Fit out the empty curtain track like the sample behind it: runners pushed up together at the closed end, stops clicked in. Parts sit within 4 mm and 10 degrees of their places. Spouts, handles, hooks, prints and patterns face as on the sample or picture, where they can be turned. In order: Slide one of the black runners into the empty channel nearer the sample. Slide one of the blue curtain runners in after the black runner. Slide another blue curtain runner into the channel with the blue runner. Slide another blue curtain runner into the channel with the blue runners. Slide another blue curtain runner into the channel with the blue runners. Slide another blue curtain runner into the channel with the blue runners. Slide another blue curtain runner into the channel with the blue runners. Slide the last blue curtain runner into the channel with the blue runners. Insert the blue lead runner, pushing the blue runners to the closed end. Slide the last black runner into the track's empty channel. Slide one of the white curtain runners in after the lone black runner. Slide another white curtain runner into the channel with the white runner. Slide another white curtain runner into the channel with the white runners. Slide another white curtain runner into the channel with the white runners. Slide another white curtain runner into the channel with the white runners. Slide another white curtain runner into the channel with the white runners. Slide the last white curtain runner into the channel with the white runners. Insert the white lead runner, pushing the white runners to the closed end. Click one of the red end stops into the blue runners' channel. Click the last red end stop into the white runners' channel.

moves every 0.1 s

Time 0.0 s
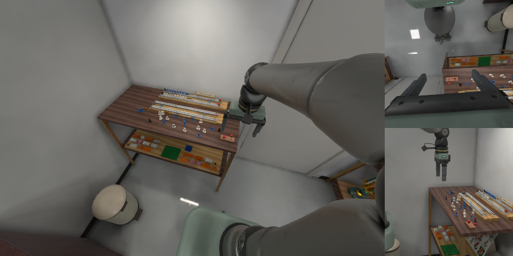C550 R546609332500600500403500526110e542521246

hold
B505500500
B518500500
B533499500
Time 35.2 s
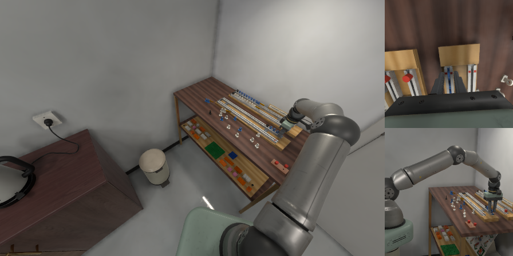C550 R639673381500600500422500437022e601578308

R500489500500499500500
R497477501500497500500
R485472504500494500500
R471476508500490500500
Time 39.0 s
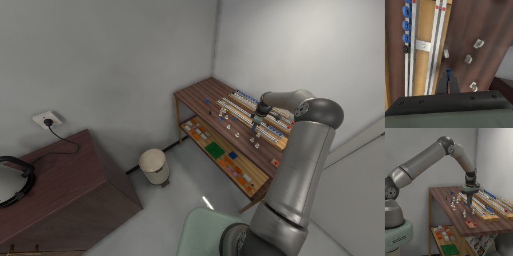C550 R600669390500600500443500418004e586567312

R548490482500509500500
R547490483500509500500
R547490483500509500500
R547490482500509500500
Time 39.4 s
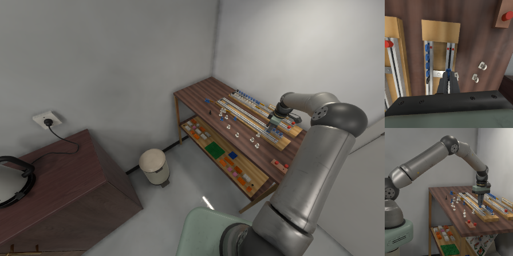C550 R622665382500600500432500426004e594566306

R547491482500509500500
R546493483500508500500
R542498484500508500500
R529510489
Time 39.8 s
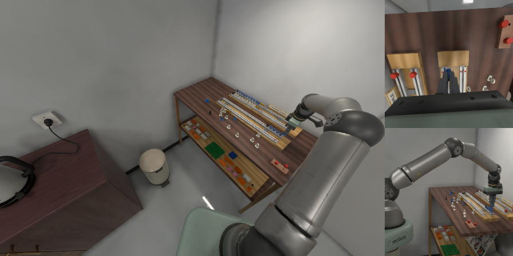C550 R642662375500600500423500436004e601569301

R514522495500502499500
R505525499
R501521500
R500512500500500500500
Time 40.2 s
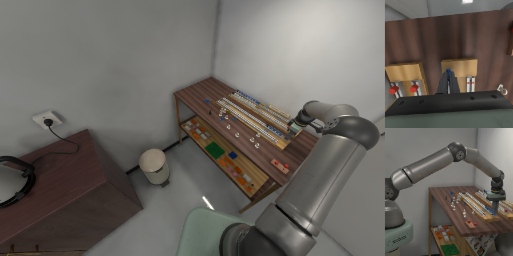C550 R646672373500600500422501437004e604574303

R499504500
hold
hold
R498502502
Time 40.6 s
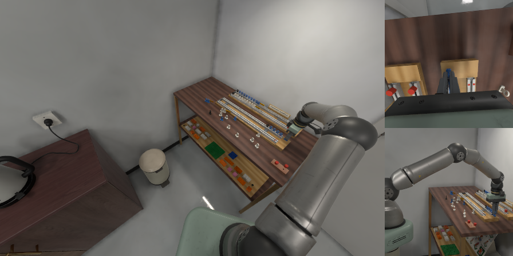C550 R645673373500600500422500437004e604575303

R496504505
R493503509
R491501512
R489501515
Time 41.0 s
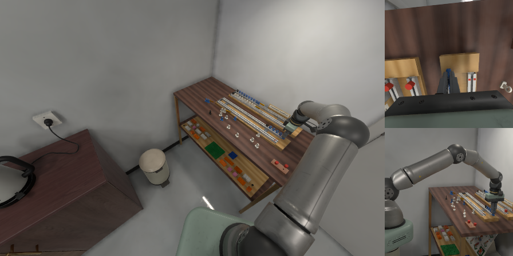C550 R642673378500600500422500437004e603576305

R488500515
R491500510
R497500504500500500518
hold
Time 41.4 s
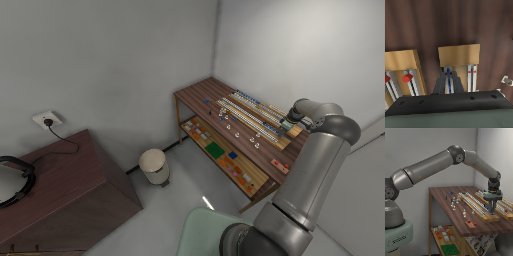C550 R639673381500600500422500437022e601578308

hold
hold
R500500500
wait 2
R500488500500501500500
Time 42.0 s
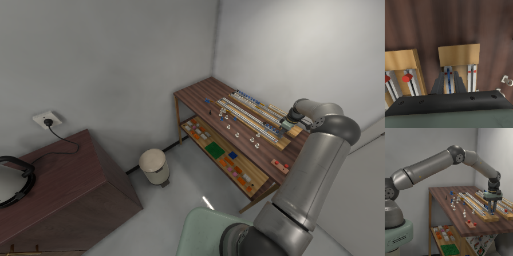C550 R639673381500600500422500437022e601578308

R500474501
R498460501501502501500
R493454505501503501500
R478468515501503500500
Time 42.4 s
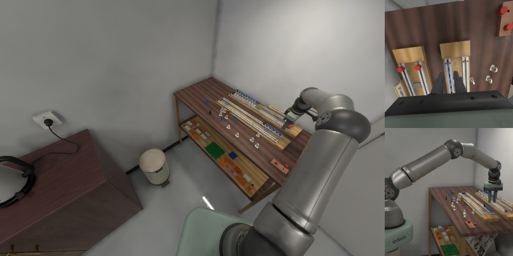C550 R637656383500600502420501440022e598571306

R462489526500503500490
R455503531500503501500e484506517
R455507531501503501500
R455508531501503500500
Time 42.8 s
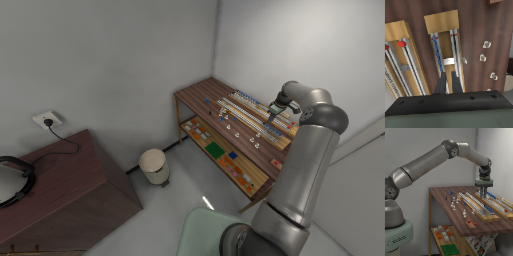C550 R617657396499600502417500444012e590572312

R453508532501503500500
R454509531501503501500
R455508531501502501500
R454509532501502501500
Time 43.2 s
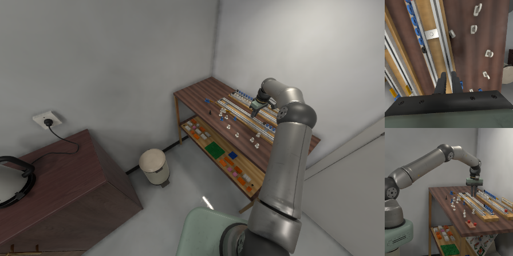C550 R596660410498600503415500447012e580578321

R454509531501503500500
R457512530501503500500
R460516527501503501500
R474522518
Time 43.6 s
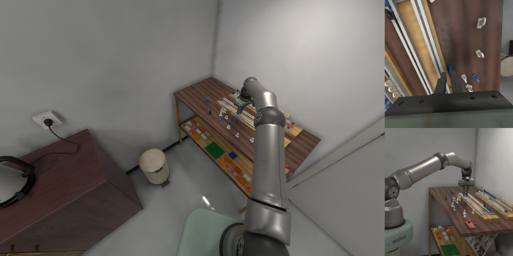C550 R578666422498600504413500451012e569591330

R490523507500502500500
R499515502
hold
hold
hold
